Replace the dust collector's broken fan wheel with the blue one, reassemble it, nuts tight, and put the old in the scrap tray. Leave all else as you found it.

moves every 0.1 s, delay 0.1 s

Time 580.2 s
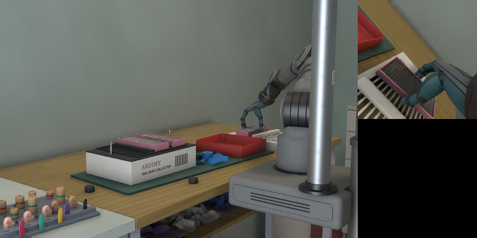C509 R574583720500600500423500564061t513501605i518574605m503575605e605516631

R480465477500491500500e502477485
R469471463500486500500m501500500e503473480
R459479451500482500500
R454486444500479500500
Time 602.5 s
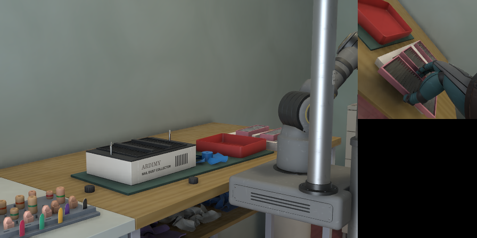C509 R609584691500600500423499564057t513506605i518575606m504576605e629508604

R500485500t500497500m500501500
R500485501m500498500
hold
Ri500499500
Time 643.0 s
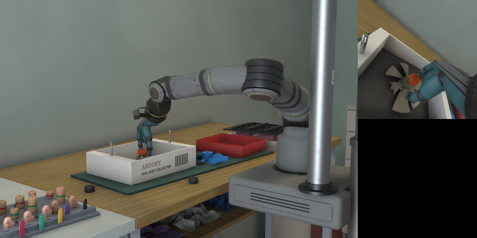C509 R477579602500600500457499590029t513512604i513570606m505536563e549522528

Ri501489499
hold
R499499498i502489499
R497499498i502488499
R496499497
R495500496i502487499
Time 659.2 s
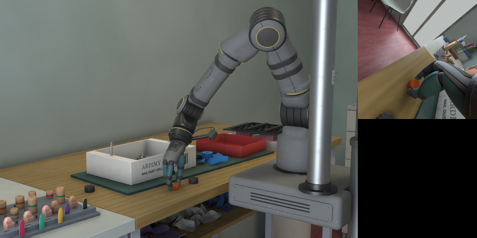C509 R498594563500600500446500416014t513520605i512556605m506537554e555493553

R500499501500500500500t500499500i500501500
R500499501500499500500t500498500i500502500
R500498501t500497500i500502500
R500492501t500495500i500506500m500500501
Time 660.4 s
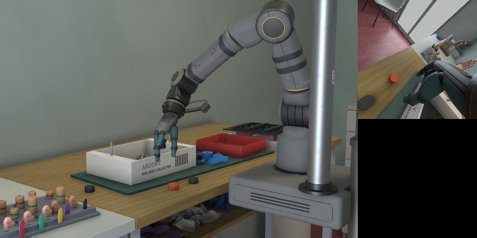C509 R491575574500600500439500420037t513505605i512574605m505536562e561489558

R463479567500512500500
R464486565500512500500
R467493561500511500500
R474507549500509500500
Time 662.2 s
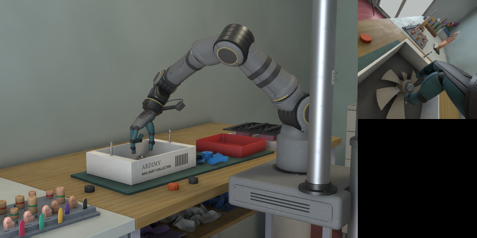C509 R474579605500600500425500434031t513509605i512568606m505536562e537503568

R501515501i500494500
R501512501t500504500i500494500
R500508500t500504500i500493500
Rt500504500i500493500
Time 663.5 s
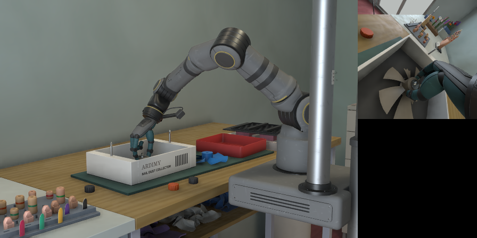C509 R474585605500600500425500434018t512516605i513557605m506536559e535505568

R501493502
R501487501
R501480501i503482494m500500497
R501476501
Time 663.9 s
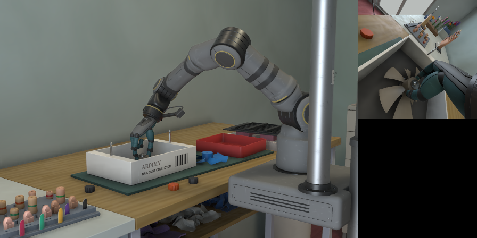C509 R474583605500600500425500434018t513517604i512558606m506536556e535505568

R501473501
R501469502
R502460503500501500500m500501499
R505453506500503500500
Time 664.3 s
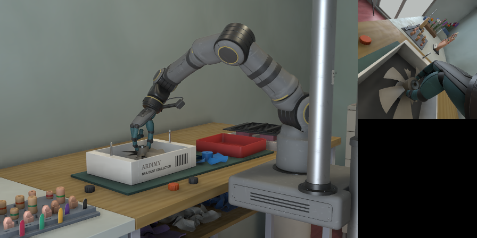C509 R474576605500600500425500434018t513516604i512557605m506536554e538502567

R514452512499508500500
R524457521499514500500
R533468530499519500500
R539479536500523500500
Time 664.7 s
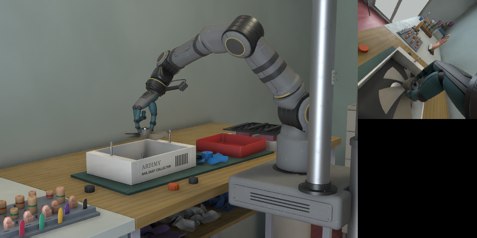C509 R477562608500600500421500439019t513516604i512557605m506537553e544497567

R542489539500525500500
R544495540500526500500
R545498541500526500500
R545499541500526500500
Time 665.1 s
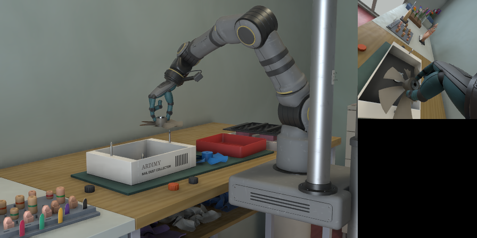C509 R489557618500600500408500460019t513516604i512557605m506537553e552491567

R545500541500527499500
R545500541500527499500e507497499
R545500541500527499500e503499499
R545500541500526500500e499500501
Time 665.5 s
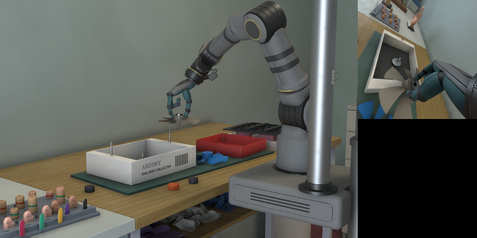C509 R503557630500600500401500487019t513516604i512557605m506537553e557489567

R544500541500526500500e498501503
R544500541500526500500e497501505
R544500541500527500500e496501507
R545500541500527499500e496501510
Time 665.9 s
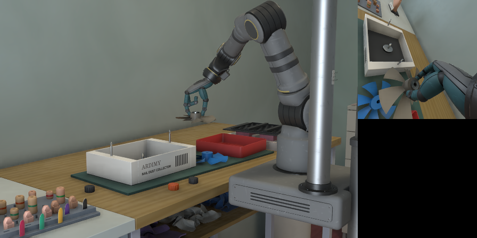C509 R516557642499600500401500515019t513516604i512557605m506537553e556489568

R545501541500527499500e496500513
R545504541500526499500e497500516
R544509541500526500500e498500520
R544517540500526500500e499500524
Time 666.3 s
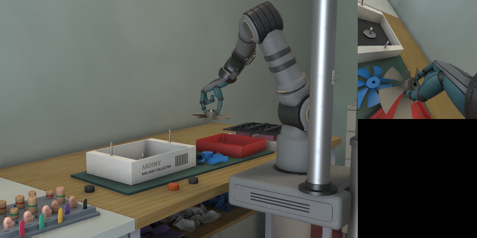C509 R530557654500600500409500541019t513516604i512557605m506537553e556489572

R541529538500525500500e501500529
R536541533501522500500e500501533
R526553524501516500500e498504535
R516559515501510499500
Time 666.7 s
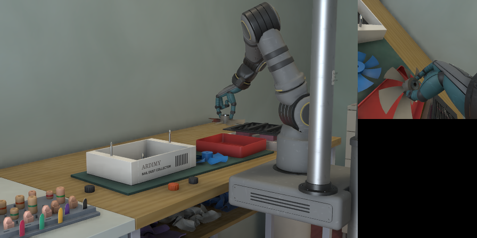C509 R543565666499600499423500563019t513516604i512557605m506537553e556489580

R508557507
R503548503
R501535501
R500524500
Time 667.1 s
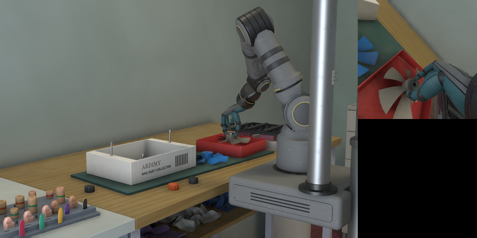C509 R547582669500600500428500570019t513516604i512557605m506537553e553491590

R500514500
hold
hold
hold
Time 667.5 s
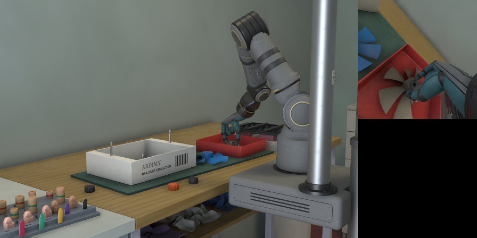C509 R547588670500600500429500570019t513516604i512557605m506537553e551494593

hold
Rt500513498i502487497
R500500500500501501500t500504499i501496499
Rt500499500i500501500
R500501501500500500500t500499500i500501500
Rt501498500i500501500
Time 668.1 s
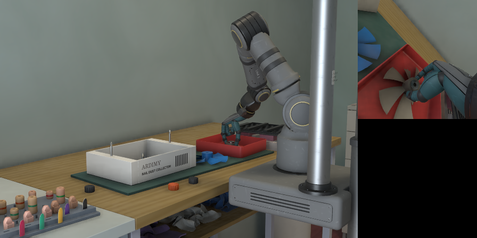C509 R547588669500600500429500570021t512514604i512558605m506537553e551494593

R500499501t500498500i500502500
R500494500t500495500i500507500m500500501
R500488499t500494500i500509500m500499505
R501484498t500497500m500498506
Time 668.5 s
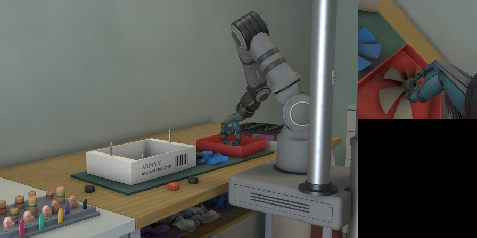C509 R547587669500600500429500570027t513511604i512563605m506537553e551494593

R502483497t500500501m500499506
R502487497t500501500m499500505
Rt500501500
Rm500501502
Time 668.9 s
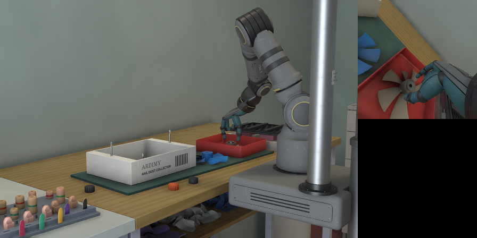C509 R547583669500600500429500570030t513509605i512568605m505536561e553491590

hold
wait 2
Rt500498500i500504500
Rt500492501i500510501
Rt500485500i500516500
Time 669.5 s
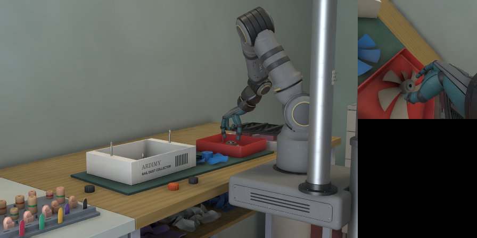C509 R547582668500600500429500570031t513509605i512569605m506537562e554491589

Rt500483499i501516498
Rt500487498
hold
Ri500503499
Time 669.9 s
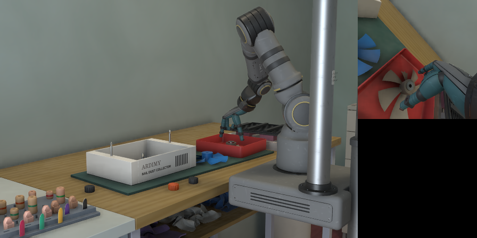C509 R547582668500600500429500570057t513492604i513586605m506537562e554491589

hold
Rt500502501i500497501
R500502500500500501500t500508501i500490496
R500505500t500511498i500488493
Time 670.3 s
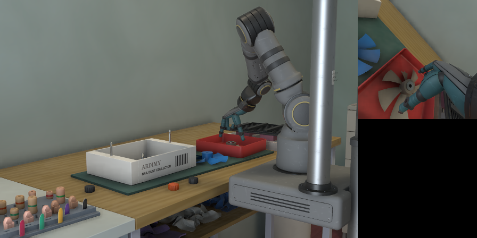C509 R547582668500600500429500570059t513490603i513587605m506537562e554491589

R500508500501500502500t500512494i500489488
R500510500i500491489
R500511500i501490493
R500510500501500501500t497497492i501490497
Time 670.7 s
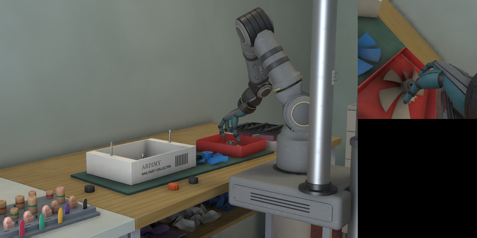C509 R547584668499600501429498570033t516507603i513570594m506537562e554491591

R500508500i500494499
R500506500t499499488i500495500
Rt500507492i501496500
Rt500511495i500497500
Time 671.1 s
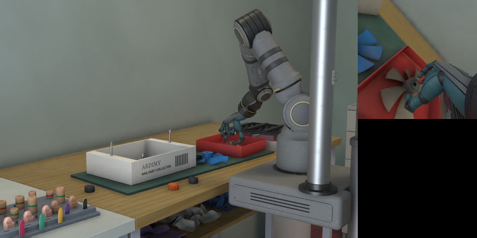C509 R547587668498600502429497570030t513506596i514561591m506537562e553492592

Rt501510497
Rt500505499
hold
Rt500501500
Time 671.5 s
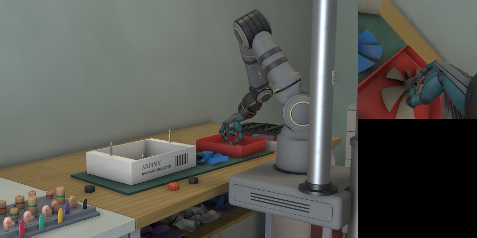C509 R547587668498600502429497570017t514517591i514558591m506537562e552492592

Rt501503500
R500501501t501505498i501494498m500500499
R500503501t500501500i500499500m500500501
R500504501t500505499i501496499m499500500
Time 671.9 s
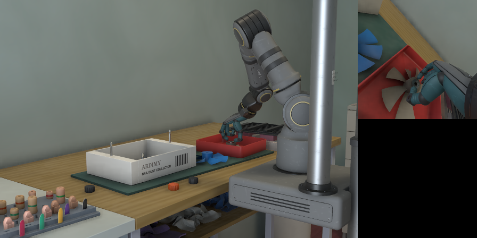C509 R547587668498600502429497570012t514521590i515555591m506537562e552492592

R500504500t500500501i500503501m500500501
hold
Ri499503501
hold
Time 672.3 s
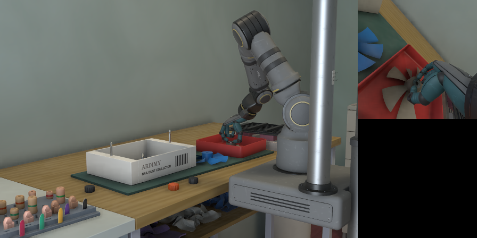C509 R547588668498600502429497570013t514522590i515557591m505537563e552493593

Rt500499500
hold
hold
hold
hold
R500501501
hold
hold
R500500500
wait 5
Rt500502500i500498500
Rt501505500i501495500
hold
Ri500495500
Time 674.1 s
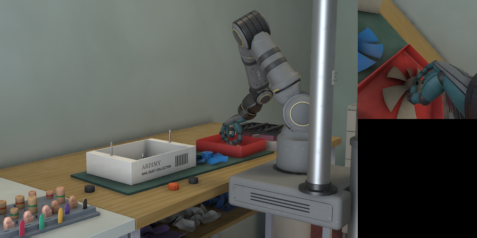C509 R547588668498600502429497570011t514523590i514556591m506537563e552493593

Rt500498500i500499500
Rt500502498i501496498m500500498
Rt500506497i501494497m500500497
Rt500506498
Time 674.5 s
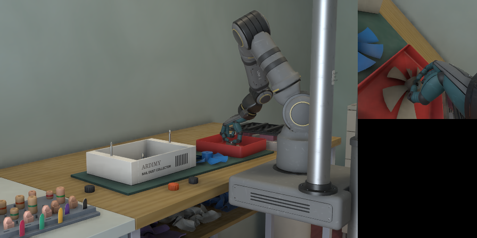C509 R547588668498600502429497570009t515523590i515553591m506537562e552493593

Rt500508497i501492497m500500497
Rt501508497m500500497
Rt501509497i502491496
Rm500500497
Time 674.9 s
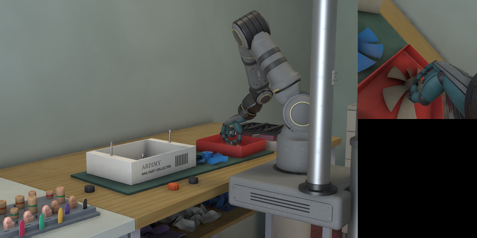C509 R547588668498600502429497570008t514524590i515553592m506537558e552493593

hold
hold
R500497501m500500498
R500492501
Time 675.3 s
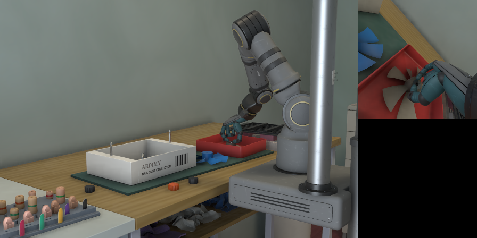C509 R547588668498600502429497570008t515524591i516553592m506537556e552493593

R500485501
R500477500t501509496m500501498
R497469497500497500500
R495465493500494500500
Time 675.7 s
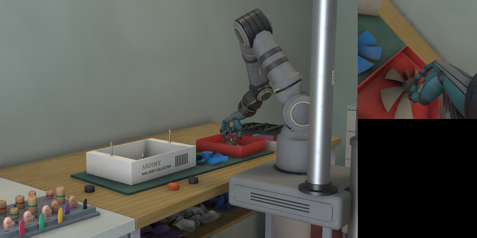C509 R547585668498600502429497570008t515524591i516553592m506537554e553491591

R490469486500488500500
R487477479500483500500
R483486474500478500500
R481493471499475500500
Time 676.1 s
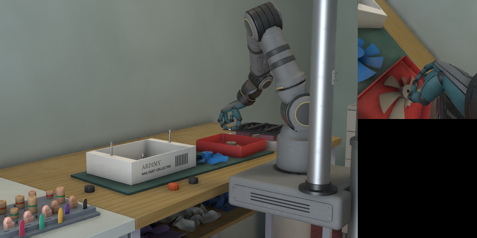C509 R545575665498600502422497563009t515524591i516553592m506538552e559487585

R480498470499474500500
R479501469499474500500
R479502469500474500500
R479502469500474500500
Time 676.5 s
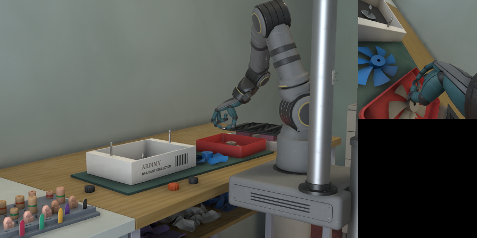C509 R539574656498600501409497541009t515524591i516553592m506538552e564485582

R479502469500474500500
R479503470500473500500
R479504470500474500500
R480507470500474500500
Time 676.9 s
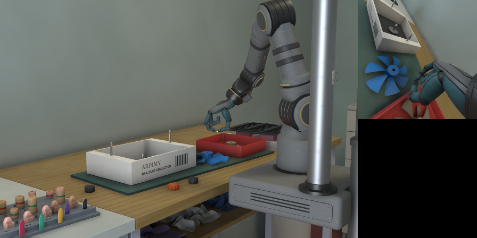C509 R532575647498600501401497515009t515524591i516553592m506538552e566484582

R481512471499476500500
R483518474499478500500
R487521481499484500500
R492522488500489500500
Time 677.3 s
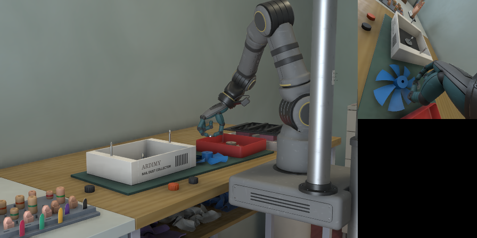C509 R526578638498600500401498489009t515524591i516553592m506538552e564485582

R496516494
hold
hold
R500501500499500501500
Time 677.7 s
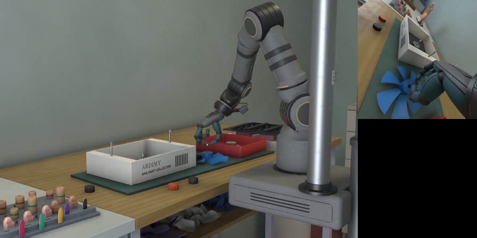C509 R524583635498600500402498479009t515524591i516553592m506538552e558488583

hold
hold
R500500501500500500500
hold
